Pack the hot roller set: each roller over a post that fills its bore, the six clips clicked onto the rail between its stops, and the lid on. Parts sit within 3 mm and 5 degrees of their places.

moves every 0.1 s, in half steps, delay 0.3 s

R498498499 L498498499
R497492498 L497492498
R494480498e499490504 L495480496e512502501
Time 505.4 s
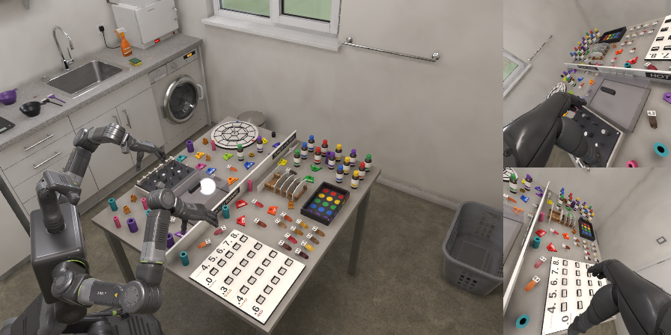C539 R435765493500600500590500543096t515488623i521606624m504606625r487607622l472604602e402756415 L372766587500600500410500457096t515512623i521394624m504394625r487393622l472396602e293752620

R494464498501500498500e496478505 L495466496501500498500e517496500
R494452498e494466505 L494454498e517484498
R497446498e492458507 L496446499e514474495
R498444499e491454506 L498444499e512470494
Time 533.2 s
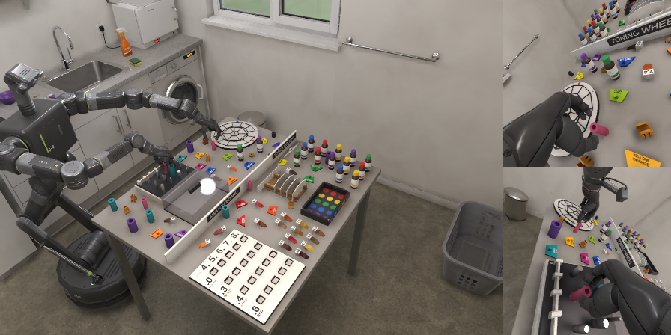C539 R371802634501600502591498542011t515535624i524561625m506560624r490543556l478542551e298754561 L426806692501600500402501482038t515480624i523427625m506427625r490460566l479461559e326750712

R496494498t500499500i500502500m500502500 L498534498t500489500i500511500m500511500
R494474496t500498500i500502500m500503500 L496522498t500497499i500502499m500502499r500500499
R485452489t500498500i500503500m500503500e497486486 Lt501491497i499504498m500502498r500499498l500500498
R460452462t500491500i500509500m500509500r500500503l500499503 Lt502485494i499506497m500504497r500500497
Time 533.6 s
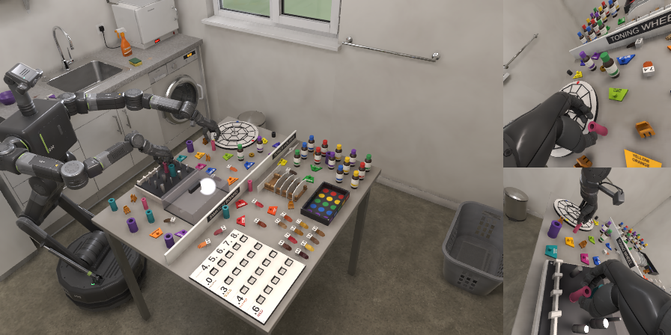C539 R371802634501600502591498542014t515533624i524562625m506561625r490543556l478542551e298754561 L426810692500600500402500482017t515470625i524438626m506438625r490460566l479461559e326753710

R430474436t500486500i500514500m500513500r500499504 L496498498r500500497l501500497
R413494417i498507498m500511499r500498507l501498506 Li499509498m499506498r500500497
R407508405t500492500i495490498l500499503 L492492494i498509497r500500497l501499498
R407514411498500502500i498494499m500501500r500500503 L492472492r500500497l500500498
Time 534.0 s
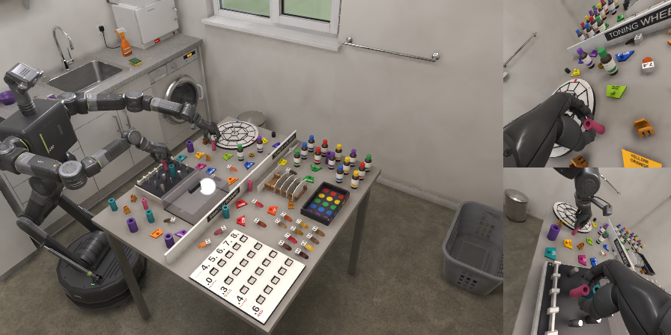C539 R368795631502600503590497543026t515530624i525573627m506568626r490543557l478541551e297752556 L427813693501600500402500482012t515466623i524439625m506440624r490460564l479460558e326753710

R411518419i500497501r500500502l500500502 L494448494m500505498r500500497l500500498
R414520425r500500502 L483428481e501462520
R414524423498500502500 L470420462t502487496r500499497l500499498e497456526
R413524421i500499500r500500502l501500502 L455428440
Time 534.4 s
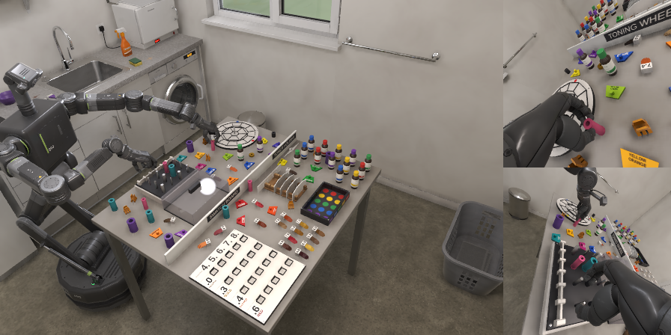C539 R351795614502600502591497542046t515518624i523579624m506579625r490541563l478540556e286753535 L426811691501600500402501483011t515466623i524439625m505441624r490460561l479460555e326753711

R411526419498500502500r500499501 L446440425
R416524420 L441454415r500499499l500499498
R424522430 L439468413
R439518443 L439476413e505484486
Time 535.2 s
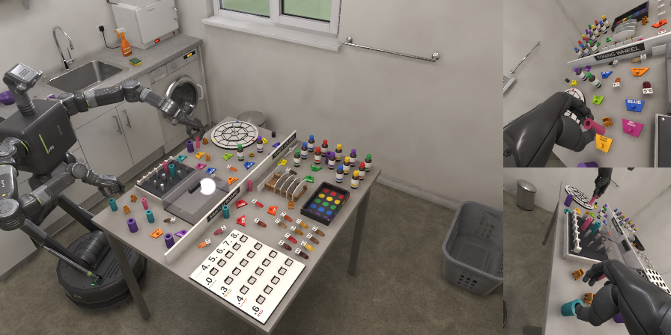C539 R318805584501600501591499542045t515517624i524577625m506577625r490540566l479539559e251755507 L409789667501600500402501482011t515466623i523439625m506441624r490459557l478458551e325741717

L446498427e510496463
L455498440
L468498456
L481498477
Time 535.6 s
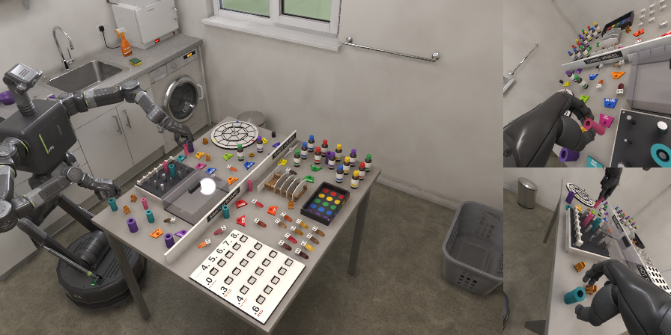C539 R315806581501600500591500542045t515517624i524577625m506577625r490540566l479539559e247755506 L396788649501600500402501482011t515466623i524439625m506441624r490458556l478458551e327740711

hold
L498498502
hold
hold
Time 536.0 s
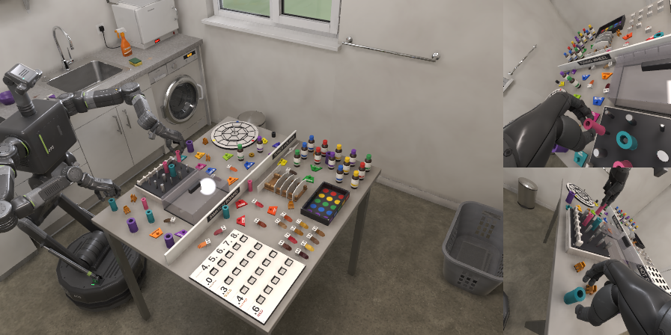C539 R315806581501600500591500542045t515517624i524577625m506577625r490540566l479539559e247755506 L389788639501600500402501482011t515466623i524439625m506441624r490458556l478458551e328739706

hold
L498498502
R498498502 L500498504
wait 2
L498498502
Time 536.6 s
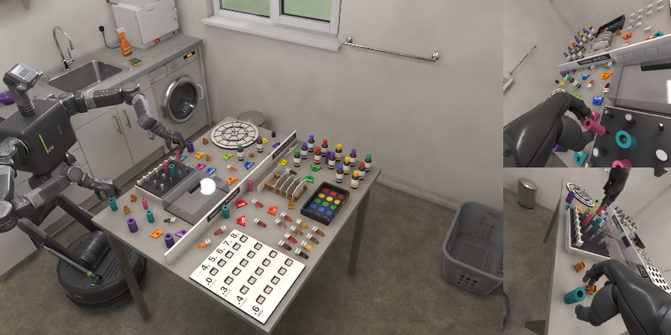C539 R315806581500600500591500542045t515517624i524577625m506577625r490540566l479539559e247755506 L389788639501600500402501482011t515466623i524439625m506441624r490458556l478458551e328739706

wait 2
L496502504500500496500
L496506506500500492500
L496514506
L498522504
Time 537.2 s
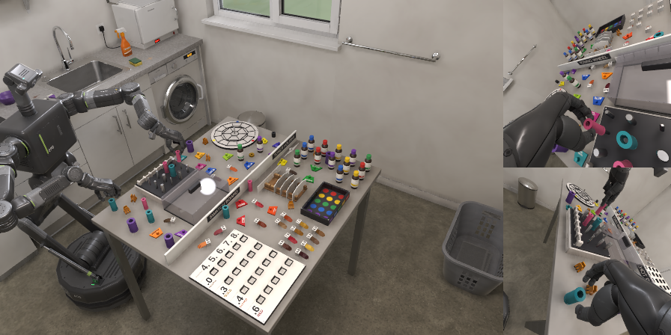C539 R315806581500600500591500542045t515517624i524577625m506577625r490540566l479539559e247755506 L390788639501600500402501482011t515466623i524439625m506441624r490458556l478458551e328739706

L498534502
L500540500
L498540500
L498536500
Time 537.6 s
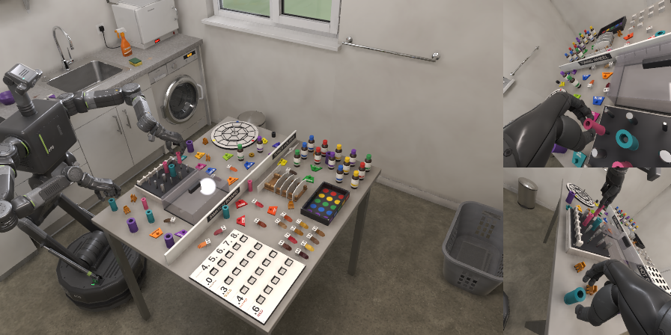C539 R315806581500600500591500542045t515517624i524577625m506577625r490540566l479539559e247755506 L389792640504600500402504482011t515466623i524439625m506441624r490458556l478458551e328741707

R498498502 L498524502i498510497m500504499r500499500
L498514502
hold
hold
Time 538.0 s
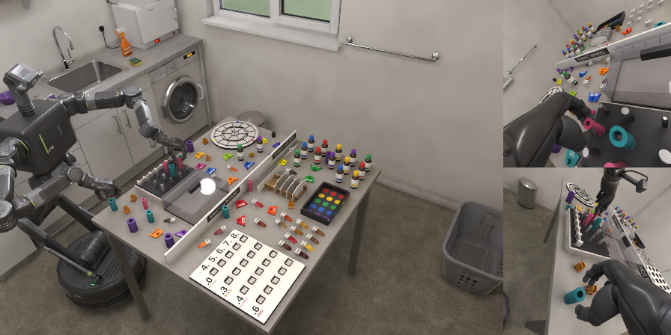C539 R315806581500600500591500542045t515517624i524577625m506577625r490540566l479539559e247755506 L390801640504600500402504482011t515466623i524439625m506441624r490458556l478458551e328746707

hold
R502506502t500505500i500494500m500495500 L498498500t501493498i499505498m500502499
R504516504t500511500i500489500m500490500 L498500500t500499500i500501500m500501500
R502528504t500511500i500488500m500489500 Lt500501500i500499500m500499500e500494500
R500534502t500510500m500489500 L498496502t500501500i500498500m500498500
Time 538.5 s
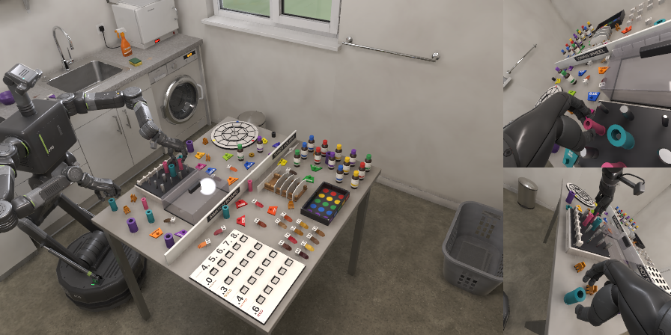C539 R315806581500600500591500542043t515518624i524576625m506576625r490540566l479539559e248756506 L390801640504600500402504482012t515467623i524439625m506441625r490457556l478458551e328747707

R498524500t500499500i500494500m500496500 L498476504t500502500i500497500m500497500
Rt501501500i500498500m501500500 L499458510500498500500t500502500i500497500m500497500
Rt501507498i499496499m500500499r500501498l500500499 L502456538t500509500i500492500m500490500r500501502l500501503
Rt502515496i499494498m500496498r500500497l500500497 L504472570500496500500t500514500i500487500m500485500r500502506
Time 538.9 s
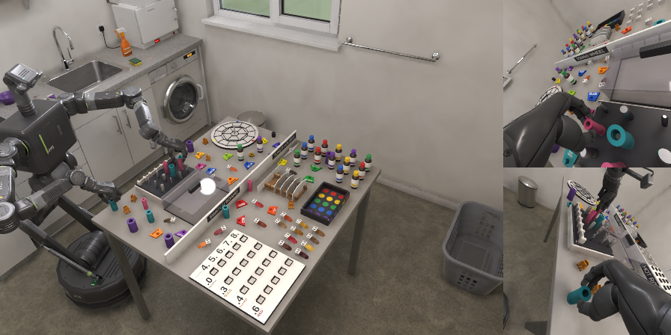C539 R316812581500600500591500542022t515527624i524565626m506564625r490540566l479539559e248759507 L389800640504600500402504482016t515469624i524437625m506439625r490457556l478458551e328745707

Rt501511497i499495498m500496498 L505490594500496502500t500516500i500485500m500484500r500501505l501502506e480492567
R500494502t501507498i499495498m500498499r500500497 L506508602500496502500i500490500m500489500l501501503e474498572
R502474504t501508498i499494498m500497499r500500497l501501498 L506518602500496502500r500500502e474504566
R504448506l501501498 L505524598500494502500r500500502l500500502e469510564
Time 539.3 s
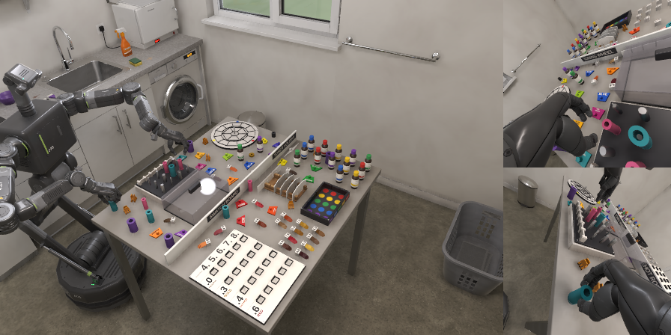C539 R316813581500600500591500542020t515529624i524564626m506564624r490540563l479540557e248759507 L390794652504600500402504480042t515481624i524424625m506425625r490459561l478460554e325743717

R517428517500502500500t501510498i499493498m500495499r500500497l501501498 L505526598500496502500r500500502l500500503e467510562
R534418530500506500500t501511497l500500498 L507526598498496502500t500500501r500500502l500500502
R551426547500508500500i499492498r500501497l500500498 L507528592500496502500r500500502l500500502
R563434559500510500500t501512497l500500498 L506526582500496502500
